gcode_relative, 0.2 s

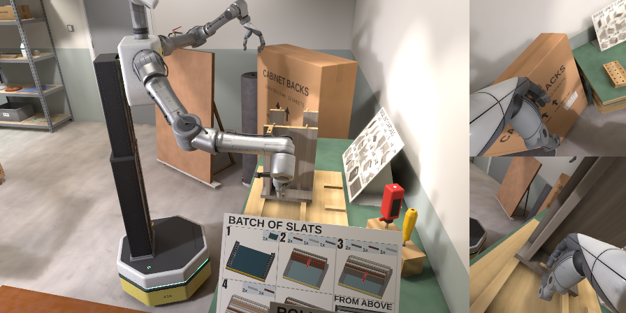R 516 -626 801, 5 13 -99, 40 90 14, 7, tips 17 34 122, 18 68 123, 7 47 80, -11 44 72. L 650 292 1187, -17 0 -98, -97 16 17, 67, tips 12 -9 134, 25 -93 135, 7 -93 136, -12 -93 132. Base. Camera 149 -1646 1509, 17 88 -45, 98 -20 -3

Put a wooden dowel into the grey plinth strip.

T1 G91 G1 X1.8 Y2.5 Z-1.5 A0.1 B0.0 C0.7 S7.9
